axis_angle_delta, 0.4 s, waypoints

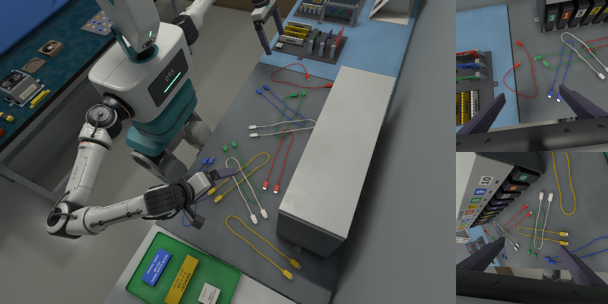R 439 -235 211, 11 61 -78, -54 -63 -56, 128. L 345 451 212, 34 0 -94, -1 -100 0, 128. Base. Camera 712 -481 968, -33 41 -85, 88 46 -13

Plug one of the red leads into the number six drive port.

right position: -3.4 16.3 -0.2; rotation: -0.90 0.44 -0.06 25.6
left position: 0.0 0.0 0.0; rotation: -0.65 -0.69 -0.33 0.1
base: 0.0 0.0 0.0
